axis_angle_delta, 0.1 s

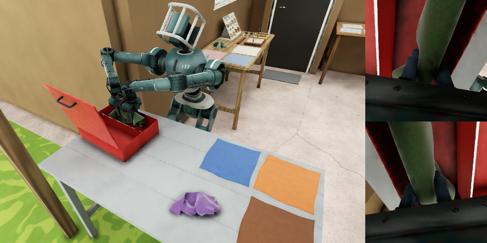R 407 -242 78, 0 0 -100, 100 1 0, 26. L 407 -129 78, 0 -1 -100, -100 -1 0, 26. Base. Camera 1110 699 833, -66 -45 -60, -55 84 -2

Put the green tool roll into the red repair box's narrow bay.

right position: -0.1 0.0 -0.4; rotation: -0.34 0.01 0.94 0.1; gripper: 2.3
left position: 0.0 0.0 -0.4; rotation: -0.05 -0.24 0.97 0.3; gripper: 2.3
base: 0.0 0.0 0.0
